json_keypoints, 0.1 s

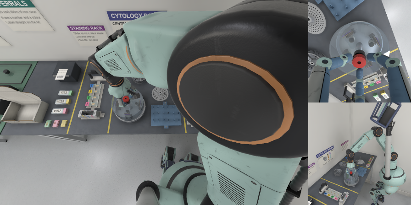R 235 437 150, 0 0 -100, -71 71 0, 38, tips 0 -27 146, 24 13 147, -23 14 147. Base. Head 17 66. Camera 31 227 671, 39 12 -91, 28 -96 0
{"arm": {"points": [235.1, 436.6, 270.2, 255.9, 416.1, 150.2, 214.7, 457.4, 150.2], "thumb": [0.0, -27.1, 146.3], "index": [23.7, 13.4, 146.7], "middle": [-23.4, 14.0, 147.0]}, "base": [0.0, 0.0, 0.000], "head": [0.288, 1.151]}

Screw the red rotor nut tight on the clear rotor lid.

{"arm": {"points": [235.2, 436.8, 270.2, 263.3, 429.0, 150.2, 207.3, 445.0, 150.2], "thumb": [0.0, -26.7, 146.3], "index": [23.4, 13.5, 146.6], "middle": [-23.2, 14.1, 146.9]}, "base": [-0.2, 0.1, 0.000]}
